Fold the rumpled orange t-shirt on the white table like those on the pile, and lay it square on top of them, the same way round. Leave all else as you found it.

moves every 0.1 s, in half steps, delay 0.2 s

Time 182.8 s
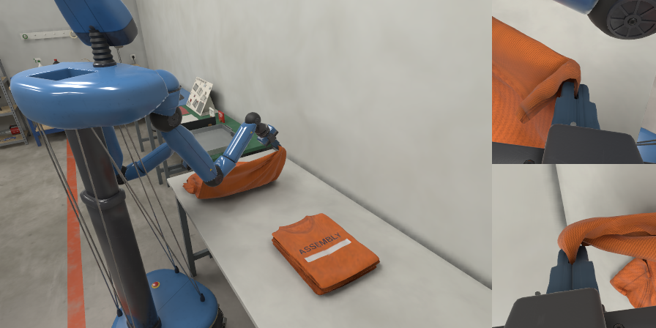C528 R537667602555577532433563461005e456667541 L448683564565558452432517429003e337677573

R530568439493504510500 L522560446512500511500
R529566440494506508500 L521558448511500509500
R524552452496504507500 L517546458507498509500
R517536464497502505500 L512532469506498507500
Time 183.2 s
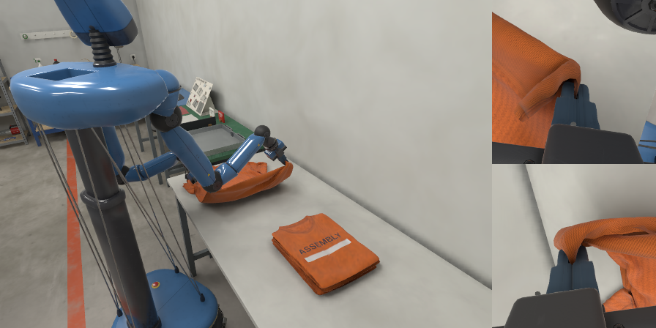C528 R544682588550583527427556461005e455669533 L453696552560567457431517430003e340677573

R509518481499502502500 L504516484
L499504496
L498500501
hold
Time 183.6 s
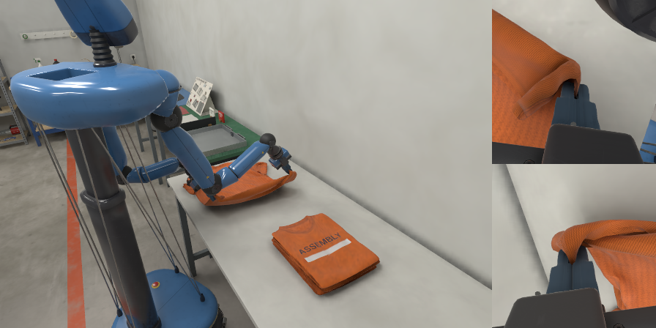C528 R547689581547585525425553462005e455670530 L455702546558571460431517430003e343677572

hold
hold
hold
R499498502
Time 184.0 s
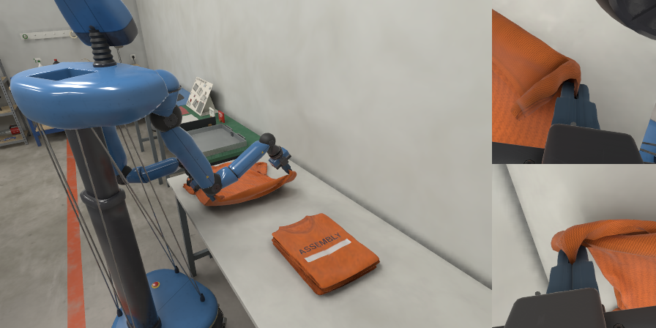C528 R547689581547585525425553462005e455670530 L455702546558571460431517430003e343677572

hold
hold
R500500500
hold
